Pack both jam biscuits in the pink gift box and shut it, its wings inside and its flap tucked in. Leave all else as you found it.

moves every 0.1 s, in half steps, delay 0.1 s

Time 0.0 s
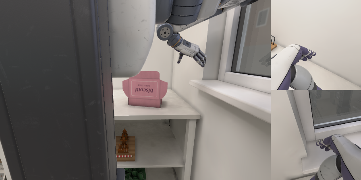C514 R571504422530575559589500454096t515488623i521606624m504606625r487607622l472604602e602440379 L420497465579538549550508414096t515512623i521394624m504394625r487393622l472396602e381538361

hold
B500502496
B500506487
B500512474
B500518461
B499525448
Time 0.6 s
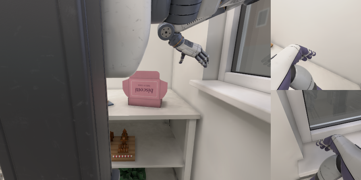C514 R574504416534575557586500448096t515488623i521606624m504606625r487607622l472604602e601440370 L426497469582538544544508411096t515512623i521394624m504394625r487393622l472396602e379538367

B498530438
B497533431
B495535425
B492537422
B490538420
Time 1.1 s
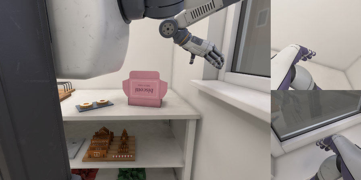C514 R576504387547575546570500429096t515488623i521606624m504606625r487607622l472604602e591440336 L446497475590538522521508402096t515512623i521394624m504394625r487393622l472396602e375538388

B488536421
B487533425
B487529432
B487525440
B488520450
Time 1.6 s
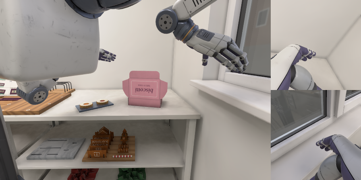C514 R569504353558575533549500413096t515488623i521606624m504606625r487607622l472604602e572440299 L466497471593538498495508400096t515512623i521394624m504394625r487393622l472396602e377538406

B490515463
B493509475
hold
hold
hold
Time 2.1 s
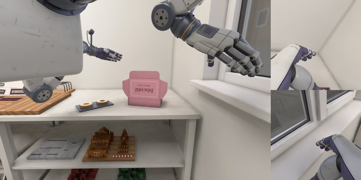C514 R566504342560575528542500409096t515488623i521606624m504606625r487607622l472604602e564440289 L473496468592538491487508401096t515512623i521394624m504394625r487393622l472396602e378538410

hold
hold
hold
hold
Li501500500r500507501l500501501
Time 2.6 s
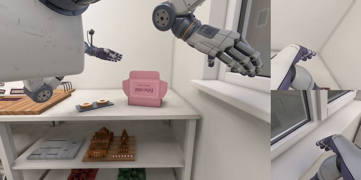C514 R566504342560575528542500409096t515488623i521606624m504606625r487607622l472604602e564440289 L473496468592538491487508401096t515512623i521394624m504394625r487393622l472396602e378538410

Li502500500m501500500r500533498l502518507
Lm502500500r502561474l505549500
Lr502554453l507562474
Li501500500r504530452l505543454
Ll503514461
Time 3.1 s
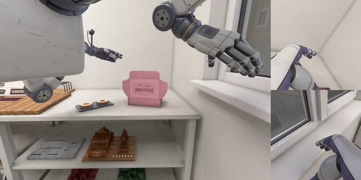C514 R566504342560575528542500409096t515488623i521606624m504606625r487607622l472604602e564440289 L473497468592538491487508401096t515512623i523394624m506394625r490459579l478461580e378538410

Lr500501491l501500482
Lr500500495l501500494
L503500500503506502500t500497501i500503501m500501500l501500496
L507502497511522505500t500493502i500505502m500504501r500500497
L512502496520538507500t500498501i500503501m500501500l500500499
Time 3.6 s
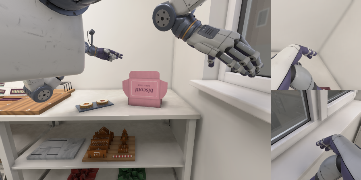C514 R566504342560575528542500409096t515488623i521606624m504606625r487607622l472604602e564440289 L473497468591540487481511402096t515510624i524397625m506395626r490460567l479461560e376537412

L516502494529546508500t500491502i500507501m500506500r500499498l500500499
L520500492533550509500t500498500i500500499m500502500r500499500l500501500
L522500489536552508500t500497500i500499499m500504500l500500501e490458552
L525498488539552508500t500499499i500496498m500504500r500500501l500500501e513466548
L529498486541550504500i500496498
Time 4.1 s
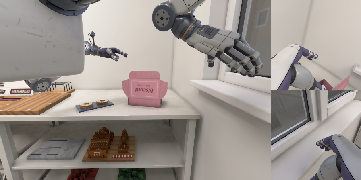C514 R566504342560575528542500409096t515488623i521606624m504606625r487607622l472604602e564440289 L478498464576554463441533427086t515504625i523405627m506401626r490460566l479461560e371526425

L529498486542548503500i501503498m500504500
L530498485542548500500t500498499m501504500
L530498485543548498500t500495500i500492498m501504500
L532500483544546497500t500494500m500505500
L532500483545544495500t500494500m500505500
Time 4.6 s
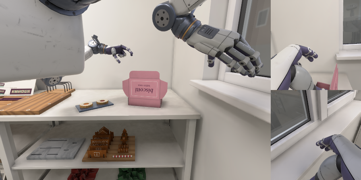C514 R566504342560575528542500409096t515488623i521606624m504606625r487607622l472604602e564440289 L485498460559569458419553474081t515499624i524398625m507407626r490460566l479461560e382521434

L533500481545546495500m500505500
L534502483543546494500t500492500i500506501r500500499l500500499
L534504483543546491500t500496500i500503500m500503500r500500499
L534504483543546491500t499496500i500511500m500505500r500500499
L532506483543546491500i500510500r500500501
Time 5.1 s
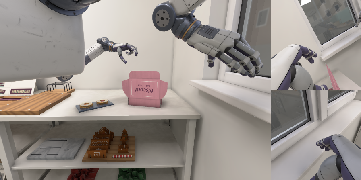C514 R566504342560575528542500409096t515488623i521606624m504606625r487607622l472604602e564440289 L494499456548581466424557530068t515491624i523403626m506414626r490460565l478461559e398514440

L533508484543546491500t500496500i500511500m500505500r500500501
L534510483542548493500i500510500
L534512483540550492500t500496500i500510500m500505500
L533514484539550493500t500499500i500499500m500502500
L532516486537550492500t500488499i500502500m500507499r500500498l501500499
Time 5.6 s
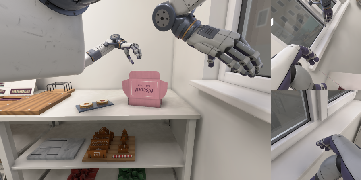C514 R566504342560575528542500409096t515488623i521606624m504606625r487607622l472604602e564440289 L502502452542588478452542577052t515487624i523418626m506420626r490460566l478461559e413505443

L534516487536552494500t500498500i500504500m500503500r500500499l501500500
L534518487535554495500t500496500i500509499m500504500r500500501
L534520487534552497500t500496500i500502500m500504500r500500501e559444503
L532522486532554500500t500498500i500504500m500503500e552436503
L528522488529552501500t500495499i500504499m500503499r500500499e551430504
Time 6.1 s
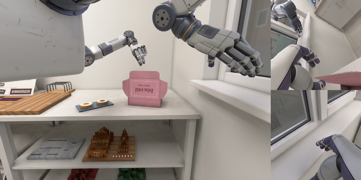C514 R566504342560575528542500409096t515488623i521606624m504606625r487607622l472604602e564440289 L510507449537592487496516599039t515479624i523423626m506427625r490460566l479461559e429492444

L526522491525548503500t501488498i500509499m500507498r500500497l500500498e546430498
L523520495520542502500t500499500i500501500m500501500r500499500l500500501e545436492
L518514495516532502500t500494500i500504500m500504500r500500499l500500499e534454490
Lt499506501i500499500m500497501r500500502l500500501e515478496
L501502498
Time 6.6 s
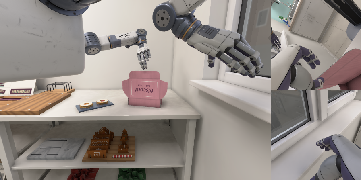C514 R567504342560575528542500409096t515488623i521606624m504606625r487607622l472604602e564440289 L515511447532594491527500596027t515473624i523430625m506431625r490460565l479461559e439478443

Lt500505501r500500501
L499502502500500500500
hold
hold
L496514499t500494500i500504500m500504500
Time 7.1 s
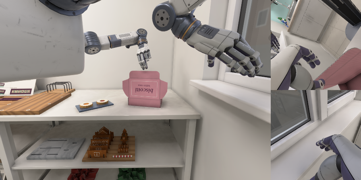C514 R566504342560575528542500409096t515488623i521606624m504606625r487607622l472604602e564440289 L515512447532594491527500596034t515478625i523428625m506428625r490460566l479461559e438478443

L490530500502500501500e483508507
L490540500t500494499m500505500e480502511
L494536501t500495499i500504500m500505500e487498508
L500534500t500496500m500505500e494506501
L501530498i500504500m500505500
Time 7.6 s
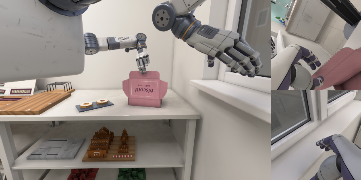C514 R566504342560575528542500409096t515488623i521606624m504606625r487607622l472604602e564440289 L513520448531595492527500596019t515470624i523434625m506436625r490460566l479461559e435480444

L501520498i500504500m500503500
L500508500t500501500i500499500m499500500
Lt500495499i500501500m500502499r500500499
Lt500496500i500504500m500505500r499500500
Li500504500m500504500r499500500
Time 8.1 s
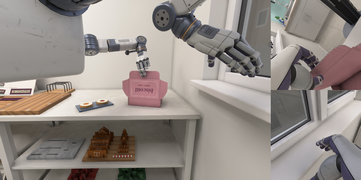C514 R566504342560575528542500409096t515488623i521606624m504606625r487607622l472604602e564440289 L514523447531595492527500596012t515466624i523438625m506440625r490460566l479461559e435481444

Lt500497500i500504500m500504500r500500501
Lt500496500i500504500m500504500
Li500504500m500504500
Lt499496500i500504500m500504500
Lt499496500i500504500m500504500
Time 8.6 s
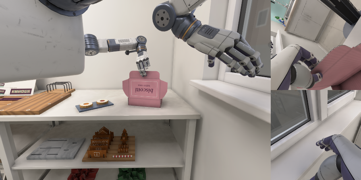C514 R566504342560575528542500409096t515488623i521606624m504606625r487607622l472604602e564440289 L514523447531595492527500596001t515462624i523444625m506446625r490460566l479461559e435481444

Lt500501500i500504500m501500500
Lt500501500i500505500m500499500
Lt501493498i500501499m500503498r500500499
Lt501486495i499502498m499506497r500500497l501499498
Lt501483494i499504498m499507497
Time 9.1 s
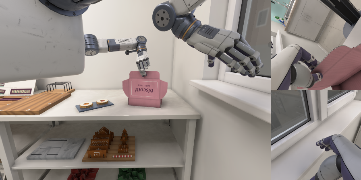C514 R566504342560575528542500409096t515488623i521606624m504606625r487607622l472604602e564440289 L514523447531595492527500596000t515460624i524446625m507447625r490460565l479461559e435481444

Li498506498r500500497l501500497
Lt501487495i498507497r500500497l500500498
Lm500507497r500500497l500500498
Lr500500497l500500498
hold
L500500500500498500500i499506498r500499497l500499498
L506500499500488500500
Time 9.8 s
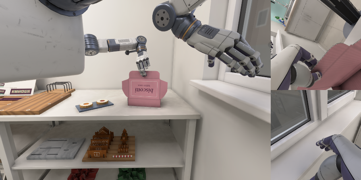C514 R566504342560575528542500409096t515488623i521606624m504606625r487607622l472604602e564440289 L514523447531595492527500596000t515459624i523446625m507448625r490460560l479460554e435481444

L512500496500476500500r500499497l500499498
L521500495500462500500
L528500495500450500500
L531500498500442500500r499499499l500499499
L534500500498442499500e469510510
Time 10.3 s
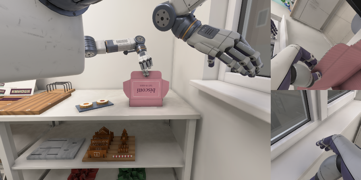C514 R566504342560575528542500409096t515488623i521606624m504606625r487607622l472604602e564440289 L518523447532595500502500600000t515459624i523446625m507447625r490459557l478459552e431484446

L534500504500442497500
L533500506501444498500r500498499
L530500509500444500500
L530500514500444500500
L527500517500442500500
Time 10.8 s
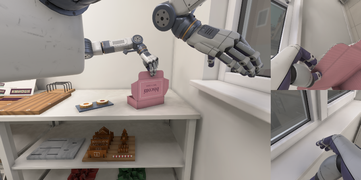C514 R566504342560575528542500409096t515488623i521606624m504606625r487607622l472604602e564440289 L527523449527595517448500585000t515459624i523446625m507448625r490457556l478458551e425486448

L526500518501442498500
L524500522501442498500e495486507
L523500523500444500500
L519500525500444500500
L518500527500442500500
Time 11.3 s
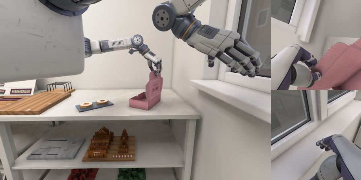C514 R566504342560575528542500409096t515488623i521606624m504606625r487607622l472604602e564440289 L533523455516595528413500549000t515459624i523446625m507448625r490457556l478458551e425483449

L514500529500442500500
L511500530500442500500
L507500532501442498500
L504500532501442498500
L501500533500442500500t500487495m499507496
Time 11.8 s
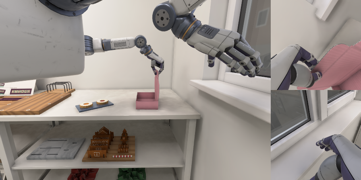C514 R566504342560575528542500409096t515488623i521606624m504606625r487607622l472604602e564440289 L535523463500595532400500500000t515459624i523447625m507448625r490457556l478458551e429481447

L497500532500442500500e527486490
L495500531500442500500
L491500530500444500500
L489500529500444500500
L485500528502444501500
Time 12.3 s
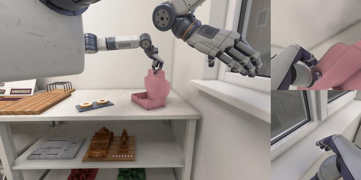C514 R566504342560575528542500409096t515488623i521606624m504606625r487607622l472604602e564440289 L533523471484595528413500451000t515459624i523447625m507448625r490457556l478458551e437479444

L483500527502442501500
L481500523500444500500
L483498517500454500500
L486498512500468500500t500490497i499504499m499505498
L491500506502484501500t500497499i500501499m500502499
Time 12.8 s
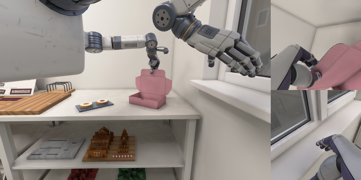C514 R566504342560575528542500409096t515488623i521606624m504606625r487607622l472604602e564440289 L528523476474595518444500417000t515459624i523446625m507448625r490457556l478458551e444478439

L496500502502494501500t500501500i500499500m500499500
L500500500t500503500i500497500m500497500
Lt500505500i500495500m500495500
Lt500507500i500493500m500492500r500502504l501502502
Li500495500r500501503l500501503
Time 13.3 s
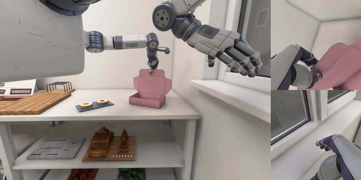C514 R566504342560575528542500409096t515488623i521606624m504606625r487607622l472604602e564440289 L528523477472595517448500415006t515464624i523442625m506443625r490457556l478458551e445478439

Lt500503500r500502507l501502506
Lr500501504
Ll500500503
Li501500500r500500502l500500502
Lr500500502
Lr500500502
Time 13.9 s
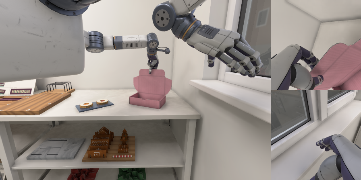C514 R566504342560575528542500409096t515488623i521606624m504606625r487607622l472604602e564440289 L528523477472595517448500415015t515468624i524438625m506438625r490459564l478461559e445478439

R499500504503500500500 L500498500t500503500i500497500m500497500r500500502l501500501
R498496523515506496500 L500484500
R498494545529510491500 L500466500t500506500i500494500m500495500r500501501e499476504
R495492565540514489500 L500456500m500496500
R492494577547516489500 L499456502497500500500t500505500i500495500m500495500
R486496588554516489500 L491456499494504501500t500504500i500496500m500496500
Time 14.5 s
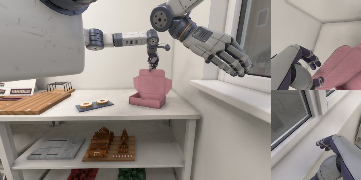C514 R566502353567564538536518408096t515488623i521606624m504606625r487607622l472604602e565439300 L528516477472595517448500415026t515474624i524432625m507433625r490460566l479461559e445473439

R482498595557518492500 L484458498492508501500t500504500i500496500m500496500
R474500599559518496500 L471466496489512502500
R464502602560518501500 L462476495484514501500t500504500i500497500m500496500
R460506599561518507500 L453482491480518501500
R455508595560518513500 L448486487477522501500t500504500i500496500m500496500
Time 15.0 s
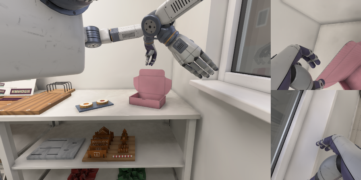C514 R560501378577536552523561424096t515488623i521606624m504606625r487607622l472604602e564442321 L521507476473596510440492420037t515479624i524427625m507427625r490460566l479461559e436471446

R452510589557518520500e490518556 L444490485477526498500
R451510583555518526500e488516548 L443496484478528497500t500504500i500496500m500496500
R452508574551518531500e494522533 L441504483481528496500
R453508567549520535500e498526523 L442510481482526495500t500505500i500496500m500496500
R457508558546520540500 L443520480485524494500
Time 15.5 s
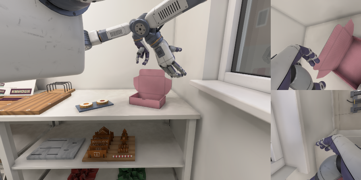C514 R548503400580527553495592461096t515488623i521606624m504606625r487607622l472604602e562447333 L507506471476597499423480439047t515484624i524422625m507421625r490460566l479461559e417476453

R460506553543522543500 L443524480485524494500t500505500i500496500m500496500e425524513
R467504547539524542500 L448528480487522494500
R471504541535526544500 L449532481491520491500t501504500i500496500m500496500
R476504537534526546500 L452536481494518491500
R481502533533526548500 L454538482496516492500t500504500i500496500m500496500
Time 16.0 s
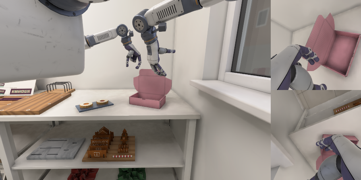C514 R538505413579540547455589500096t515488623i521606624m504606625r487607622l472604602e563455333 L493513466481598494411481458059t515490624i524417625m507416625r490460566l479461559e398483454

R486502530530528548500 L456540483497516493500
R492504526527530548500 L456542483500514493500t500504500i500496500m500497500
R495504524524532549500 L454544485502514494500t500502500
R499504522523530551500e511526471 L456544486503512492500t500503500i500496500m500497500
R505506521523530551500 L455544488505510493500
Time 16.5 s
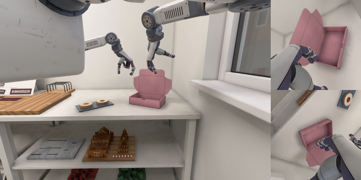C514 R535507420569561539427559536096t515488623i521606624m504606625r487607622l472604602e566463327 L481524462487599496405486471068t515495624i524412625m507412625r490460566l479461559e382489452

R509508519521532549500 L455544488506510495500t500504500i500497500m500496500
R514510515519532550500 L456544489508508496500
R520512514517532552500 L455544490509508494500t500504500i500497500m500496500
R524514512517532552500 L454544492511508495500
R526516508517534552500 L453542494511506495500t500503500i499497500m500497500
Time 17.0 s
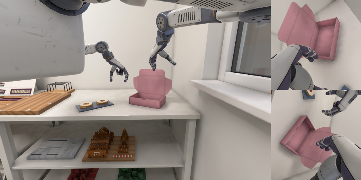C514 R538510424546582535425515565096t515488623i521606624m504606625r487607622l472604602e567472318 L470535459492600504403493478078t515500624i524407625m507407625r490460566l479461559e366491447

R530520506515534552500 L453542494512506496500
R531524505515532552500 L452542495513504499500t500503500i500497500m499497500
R535528503515530552500 L451540497513504499500
R537530499515530552500e497532456 L450538499516504499500t500503500i500496500m500497500
R534530497513526548500e497524463 L447536502517502500500
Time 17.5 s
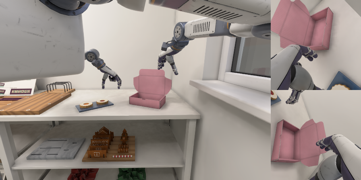C514 R544516425515592538450474583096t515488623i521606624m504606625r487607622l472604602e567482307 L458546459495599515402498481086t515504624i524403625m506403625r490460566l479461559e353490441

R531530495512524542500 L446534504516502502500t500503500i500497500m500497500
R527528492509520539500 L445532505516502502500
R525526493509518533500 L449530506516500502500m500498500
R517516497505510521500 L468518504
hold
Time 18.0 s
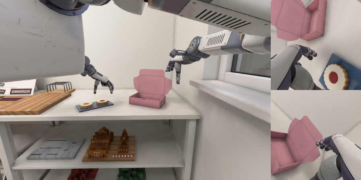C514 R550523424492589545477454586096t515488623i521606624m504606625r487607622l472604602e566487301 L445553460495596529402500483093t515507624i524399625m506400625r490460566l479461559e344487436

hold
hold
hold
L500528500
L500554500502500501500
